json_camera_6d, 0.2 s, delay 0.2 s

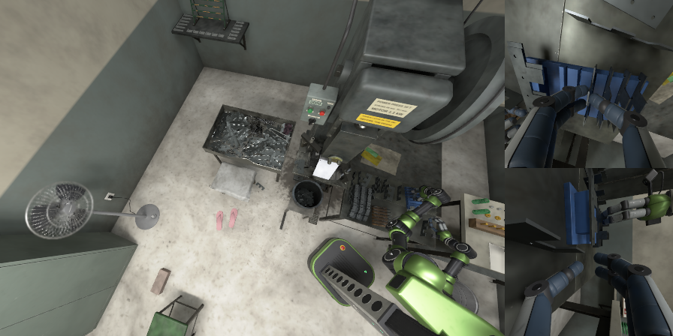R 1339 385 1251, -6 -80 60, -10 -59 -80, 16, tips 0 -17 145, 12 16 146, -12 16 147. L 1261 223 1304, 21 47 86, 14 -88 45, 1, tips 0 9 144, 12 -9 146, -12 -10 147. Base. Camera 2167, -9 -33 -94
{"right": {"position": [1.339, 0.385, 1.251], "rotation": [-0.993, 0.108, 0.049, -0.103, -0.589, -0.802], "gripper": 0.016, "thumb": [0.000, -0.017, 0.145], "index": [0.012, 0.016, 0.146], "middle": [-0.012, 0.016, 0.147]}, "left": {"position": [1.261, 0.223, 1.304], "rotation": [-0.968, -0.028, 0.251, 0.141, -0.884, 0.446], "gripper": 0.001, "thumb": [0.000, 0.009, 0.144], "index": [0.012, -0.009, 0.146], "middle": [-0.012, -0.010, 0.147]}, "base": [0.000, 0.000, 0.000]}

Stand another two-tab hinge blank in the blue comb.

{"right": {"position": [1.339, 0.385, 1.251], "rotation": [-0.993, 0.108, 0.049, -0.103, -0.589, -0.801], "gripper": 0.016, "thumb": [0.000, -0.016, 0.145], "index": [0.012, 0.016, 0.146], "middle": [-0.012, 0.017, 0.147]}, "left": {"position": [1.231, 0.242, 1.268], "rotation": [-0.975, -0.067, 0.214, 0.150, -0.903, 0.402], "gripper": 0.008, "thumb": [0.000, 0.012, 0.144], "index": [0.012, -0.013, 0.146], "middle": [-0.012, -0.012, 0.147]}, "base": [0.000, 0.000, 0.000]}
